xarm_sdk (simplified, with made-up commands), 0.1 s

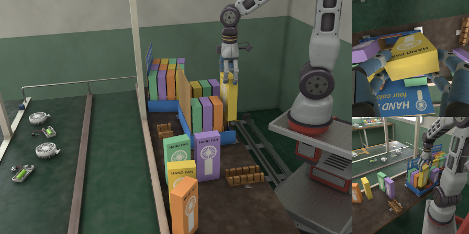R 451 -297 295, 0 -1 -100, 69 73 0, 72, tips 19 -40 147, 18 48 147, -18 30 146, -18 -43 147. Base. Camera 1546 492 834, -62 -63 -47, -70 72 -4
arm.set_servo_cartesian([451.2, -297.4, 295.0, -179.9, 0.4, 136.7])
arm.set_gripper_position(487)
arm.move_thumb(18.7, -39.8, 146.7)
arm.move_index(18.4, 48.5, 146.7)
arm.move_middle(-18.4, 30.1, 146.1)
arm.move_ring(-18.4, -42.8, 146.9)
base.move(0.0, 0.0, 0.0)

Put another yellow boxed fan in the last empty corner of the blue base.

arm.set_servo_cartesian([452.6, -297.8, 288.0, -179.9, 0.9, 132.4])
arm.set_gripper_position(390)
arm.move_thumb(18.3, -36.5, 146.5)
arm.move_index(18.4, 27.3, 145.5)
arm.move_middle(-18.4, 29.3, 145.4)
arm.move_ring(-18.4, -25.9, 145.4)
base.move(-0.1, -0.1, 0.0)
